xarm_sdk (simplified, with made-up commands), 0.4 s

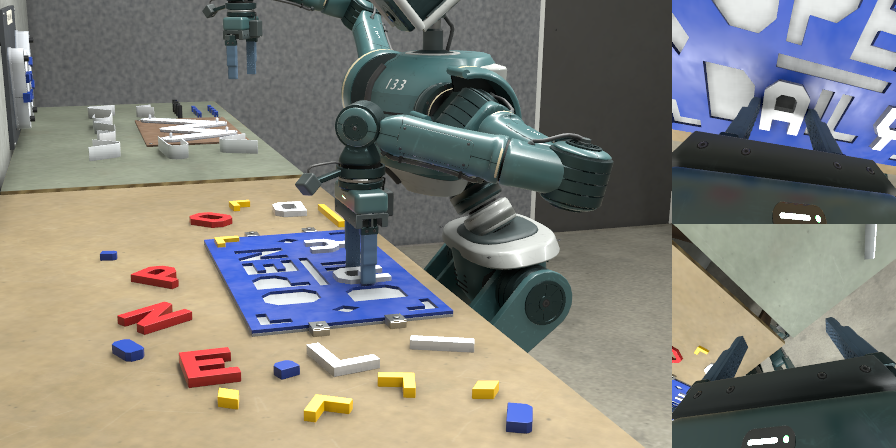R 301 -474 230, 0 0 -100, -51 -86 0, 110. L 294 406 23, 0 0 -100, -1 -100 0, 64. Base. Camera 683 1656 422, -26 -93 -25, -96 27 0
right.set_servo_cartesian([300.9, -474.0, 229.9, 179.9, -0.1, -30.4])
right.set_gripper_position(850)
left.set_servo_cartesian([294.4, 406.5, 23.1, 180.0, 0.1, -0.3])
left.set_gripper_position(494)
base.move(0.0, 0.0, 0.0)

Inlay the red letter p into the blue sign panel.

left.set_servo_cartesian([301.9, 403.4, 42.6, 180.0, 0.0, 1.2])
base.move(-0.1, 0.1, 0.0)
